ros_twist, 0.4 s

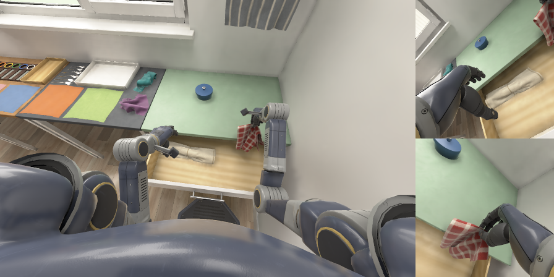R 547 -179 913, -7 -1 -100, 100 0 -7, 0, tips 16 40 123, 21 56 125, 4 55 124, -12 50 122, -27 60 109. L 360 203 963, 7 -1 -100, -99 11 -7, 89, tips 15 5 124, 21 -99 125, 4 -99 125, -12 -100 121, -27 -97 106. Base. Head 7 60. Camera 99 8 1506, 49 6 -87, 12 -99 0

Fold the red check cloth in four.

right_twist: {linear: {x: 0.056, y: 0.002, z: -0.044}, angular: {x: 0.01, y: 0.14, z: 0.00}}
right_gripper: {position: 0.000}
right_thumb: {thumb_x: 0.000, thumb_y: 0.003, thumb_z: 0.001}
right_index: {index_x: 0.000, index_y: 0.000, index_z: 0.000}
right_middle: {middle_x: 0.000, middle_y: 0.000, middle_z: 0.000}
right_ring: {ring_x: 0.000, ring_y: 0.000, ring_z: 0.000}
right_little: {little_x: -0.001, little_y: -0.004, little_z: 0.000}
left_twist: {linear: {x: 0.000, y: 0.000, z: 0.000}, angular: {x: 0.00, y: 0.00, z: 0.00}}
left_gripper: {position: 0.089}
left_thumb: {thumb_x: 0.000, thumb_y: 0.000, thumb_z: 0.000}
left_index: {index_x: 0.000, index_y: 0.000, index_z: 0.000}
left_middle: {middle_x: 0.000, middle_y: 0.000, middle_z: 0.000}
left_ring: {ring_x: 0.000, ring_y: 0.000, ring_z: 0.000}
left_little: {little_x: 0.000, little_y: 0.000, little_z: 0.000}
cmd_vel: {linear: {x: 0.000, y: 0.000}, angular: {z: 0.000}}
head: {pan: 0.00, tilt: 0.00}
